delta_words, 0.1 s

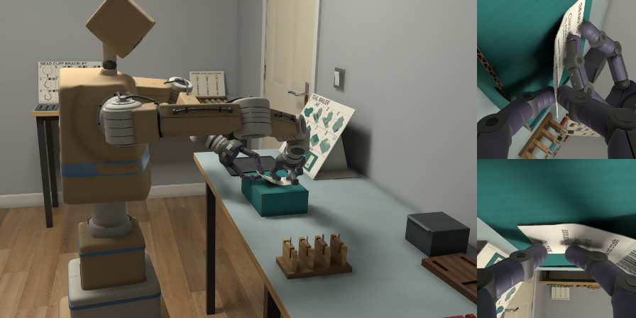R 155 498 1536, -8 69 72, -99 0 -11, 15, tips 0 -16 146, 0 15 147. L 74 482 1524, 80 47 -37, 55 -82 15, 0, tips 0 6 145, 0 -6 146. Base. Camera 589, 0 27 96, 100 -2 0

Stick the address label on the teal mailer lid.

R down 4 tipaway 0 open 1t500500500i500500500 L up 1 tipaway 0 open 1t500500500i500501500 B500500500
